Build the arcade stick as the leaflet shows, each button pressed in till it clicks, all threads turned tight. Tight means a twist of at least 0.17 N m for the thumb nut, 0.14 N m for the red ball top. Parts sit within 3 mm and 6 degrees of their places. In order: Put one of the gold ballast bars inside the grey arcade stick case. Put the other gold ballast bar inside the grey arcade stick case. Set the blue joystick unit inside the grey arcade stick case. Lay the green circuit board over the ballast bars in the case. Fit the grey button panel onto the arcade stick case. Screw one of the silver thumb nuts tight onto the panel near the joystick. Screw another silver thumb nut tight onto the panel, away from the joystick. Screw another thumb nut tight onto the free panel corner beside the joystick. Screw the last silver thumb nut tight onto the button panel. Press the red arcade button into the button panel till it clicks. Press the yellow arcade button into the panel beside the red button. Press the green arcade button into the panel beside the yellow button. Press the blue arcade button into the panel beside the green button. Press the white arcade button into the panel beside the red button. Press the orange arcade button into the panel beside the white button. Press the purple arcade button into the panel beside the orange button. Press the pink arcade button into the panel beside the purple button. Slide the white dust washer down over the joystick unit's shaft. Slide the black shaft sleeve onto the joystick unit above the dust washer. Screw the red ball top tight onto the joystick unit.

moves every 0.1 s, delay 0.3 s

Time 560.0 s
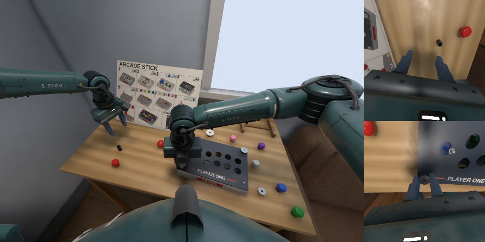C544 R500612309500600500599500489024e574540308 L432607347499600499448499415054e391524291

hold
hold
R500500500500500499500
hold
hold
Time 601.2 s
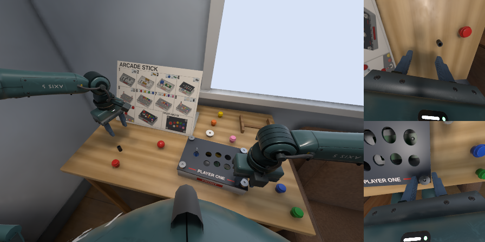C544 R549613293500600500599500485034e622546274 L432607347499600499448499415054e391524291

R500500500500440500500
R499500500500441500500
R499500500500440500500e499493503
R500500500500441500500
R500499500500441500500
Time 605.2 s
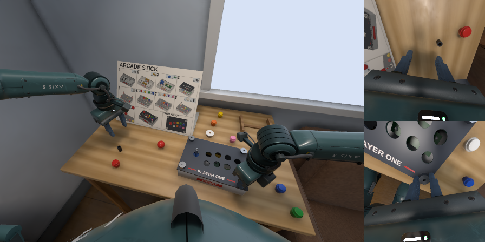C544 R549613293500600499593500538023e622545275 L432608347499600499448499415054e391525291

R501500501500561500500e499503499
R501500501500560500500
R501500500500556499500
R501500500500537499500
hold
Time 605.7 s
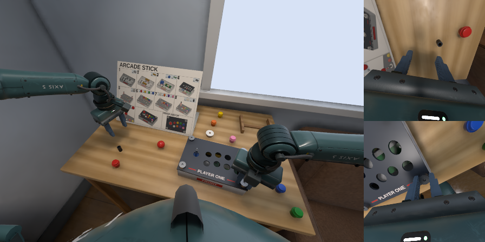C544 R549613293500600499584500446023e622548274 L432608347499600499448499415054e391525292

hold
R501500500500500500500
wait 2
R501500501500478500512
R501500501500456500500e499494502
R500500500500445500500
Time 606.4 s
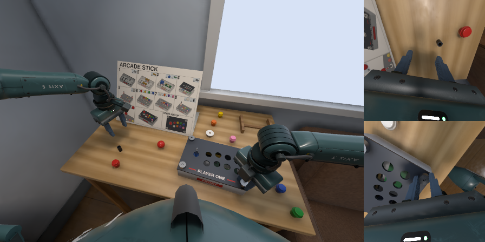C544 R549613293499600499545500411023e622549274 L432607347499600499448499415054e391524291

R499500500501445500500
R499500500500444500500
R500500500500444500500e499495502
R500500500500444500500
R499500500500444500500
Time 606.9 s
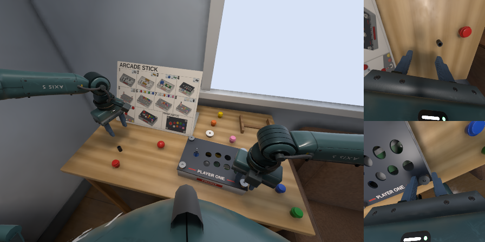C544 R549613293500600499587500450035e622547274 L432608347499600499448499415054e391525291

R499499500500444500500e500494502
R500500500500445500500
R500500500500445500500
R499500500500445500500e498494503
R499500500500444500500
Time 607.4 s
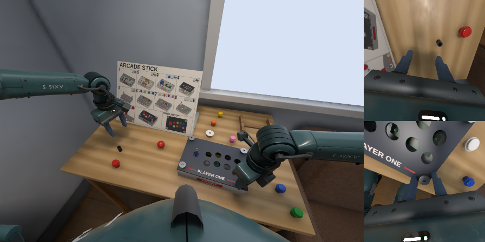C544 R549613293500600500584500554035e622545275 L432608347499600499448499415054e391525291

R499500500500444500500
R500500500500444500500
R500500500500445500500
R500500500500444500500e500494501
R500500499500451500484
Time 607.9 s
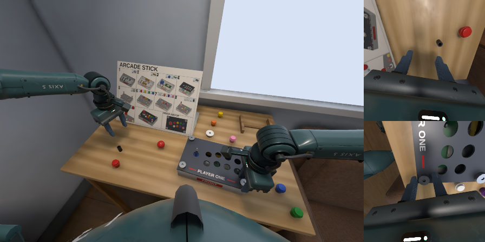C544 R549613293500600500501500600035e621542276 L432608347499600499448499415054e391525291

R500500500500488500500
R500500500500529500500
R500500501500551500500e500502500
R499500501500556500500
R500500501500556500500
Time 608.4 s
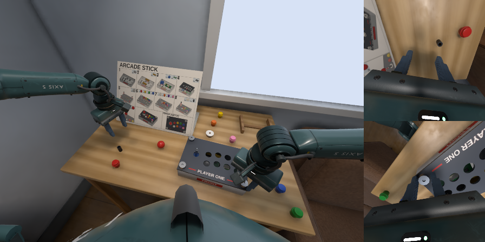C544 R549613293500600500432500573026e621541276 L432608347499600499448499415054e391525291

R500500501500556501493
R500500501500556500504
R500500501500556500500e500501500
R500500501500555500500
R500500501500555500500
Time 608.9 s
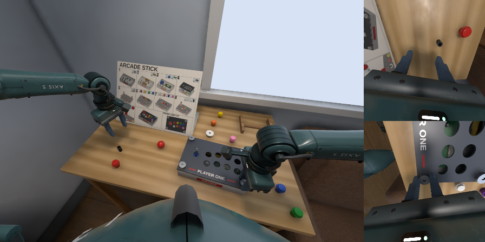C544 R549613293500600499510501600024e621543276 L432608347499600499448499415054e391525291

R501500500500555499500
R501500500500553499504
R500500500500487500500
hold
R500500500500476501504
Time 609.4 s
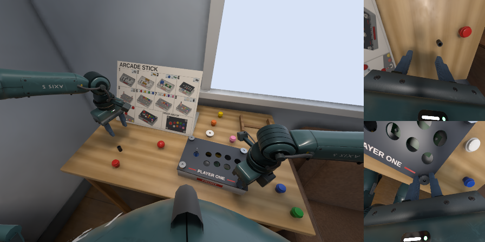C544 R549613293500600500592501538023e622545275 L432607347499600499448499415054e391525291

R500500500500496500504
R500500500500499500500
R500500500500501500492
R500500500500505500500
R500500500500510500500
R500500500500514500500e501498500
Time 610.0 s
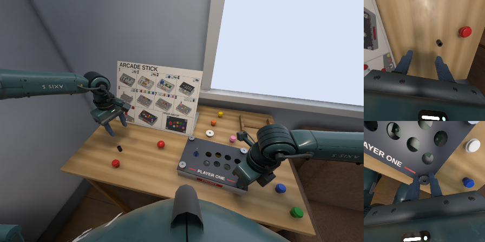C544 R549613294499600500588501548022e622546275 L432608347499600499448499415054e391525291

R500500499500513500500
R500500499500508500500
hold
hold
R500500500499502500511
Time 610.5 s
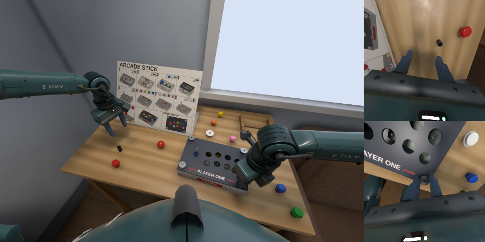C544 R549613294499600500594501535022e622545275 L432608347499600499448499415054e391525291

hold
R500500500
hold
hold
hold
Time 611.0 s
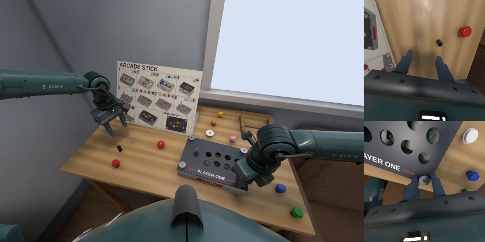C544 R549613293499600499595501532033e622545275 L432608347499600499448499415054e391525291

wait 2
R500491500 L501501490
R501482501500498500500 L502503477500499500486
R504480509501491500500 L502505459e478507479
R509485520500482500500 L503506447500499500500
R515490536500473500500 L503507445500499500500
R520493549500466500500 L503508451500499500500
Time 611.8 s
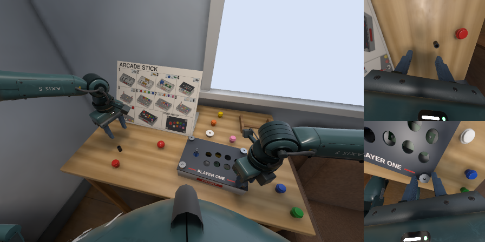C544 R549609294499600499595501532033e622544275 L432608343499600499448499415052e389524289

R523496555500461500500 L502510468e487513484
R523499558500456500500 L501512482499499500500
R524502558501457500500e491497513 L500509493
R525504556501461500500e489497515
R524505548501470500500
